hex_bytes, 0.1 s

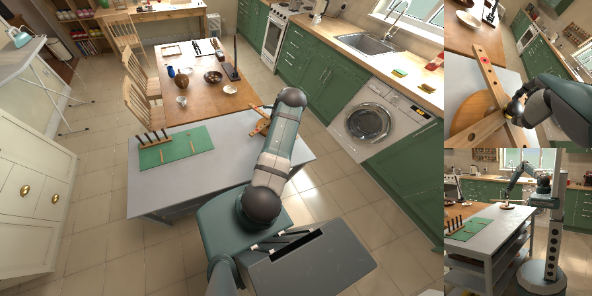R 365 770 778, 0 100 0, 37 0 93, 13, tips 2 27 123, 22 67 125, 7 45 70. Base. Head -22 57. Camera 907, 0 84 54, 100 0 0

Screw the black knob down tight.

800800800800800800FD5800800800800800800800800800800800800800800
